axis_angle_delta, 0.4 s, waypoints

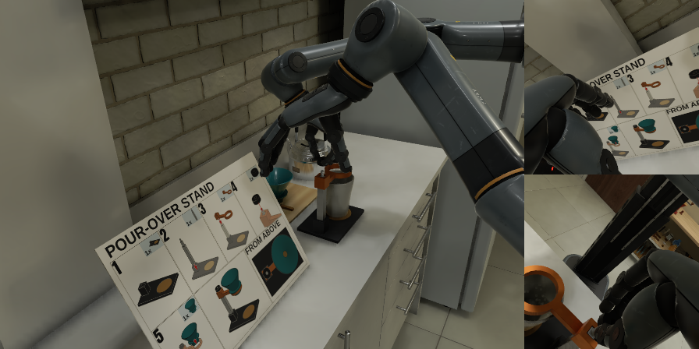R 580 -142 1042, 1 0 -100, -99 13 -1, 16, tips 17 29 123, 25 58 125, 6 66 125, -13 56 121. L 574 194 1182, 0 0 -100, -100 0 0, 96, tips 17 13 122, 29 -106 123, 6 -107 125, -18 -107 121. Base. Camera 491 783 1466, 23 -86 -45, -97 -23 -5

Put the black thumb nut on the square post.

right position: 0.1 -0.2 -1.0; rotation: -0.58 -0.79 -0.21 0.1; gripper: 0.1; thumb: 0.4 2.5 -0.9; index: -0.1 -1.0 -0.4; middle: 0.0 -1.7 -0.7; ring: 0.0 0.0 0.0
left position: 0.0 0.0 0.0
base: 0.0 0.0 0.0
